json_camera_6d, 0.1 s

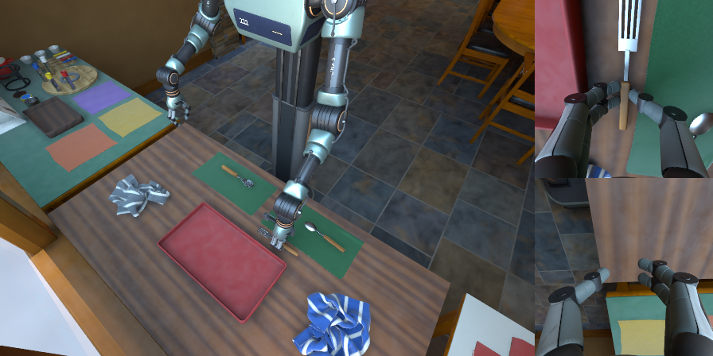R -425 -289 1315, 0 63 78, -61 62 -49, 40, tips 0 -29 145, 12 27 147, -12 28 147. L 52 242 989, -4 66 75, 59 -59 55, 10, tips 0 15 145, 12 -12 147, -12 -12 147. Base. Camera 1724, 0 -62 -78
{"right": {"position": [-0.425, -0.289, 1.315], "rotation": [0.791, 0.477, -0.383, -0.612, 0.618, -0.494], "gripper": 0.040, "thumb": [0.000, -0.029, 0.145], "index": [0.012, 0.027, 0.147], "middle": [-0.012, 0.028, 0.147]}, "left": {"position": [0.052, 0.242, 0.989], "rotation": [-0.803, -0.470, 0.366, 0.594, -0.588, 0.549], "gripper": 0.010, "thumb": [0.000, 0.015, 0.145], "index": [0.012, -0.012, 0.147], "middle": [-0.012, -0.012, 0.147]}, "base": [0.000, 0.000, 0.000]}

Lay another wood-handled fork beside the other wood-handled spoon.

{"right": {"position": [-0.425, -0.288, 1.314], "rotation": [0.791, 0.477, -0.383, -0.612, 0.618, -0.493], "gripper": 0.040, "thumb": [0.000, -0.028, 0.145], "index": [0.012, 0.027, 0.147], "middle": [-0.012, 0.028, 0.147]}, "left": {"position": [0.051, 0.234, 0.978], "rotation": [-0.803, -0.471, 0.366, 0.594, -0.585, 0.551], "gripper": 0.000, "thumb": [0.000, 0.009, 0.143], "index": [0.012, -0.009, 0.145], "middle": [-0.012, -0.008, 0.146]}, "base": [0.000, 0.000, 0.000]}
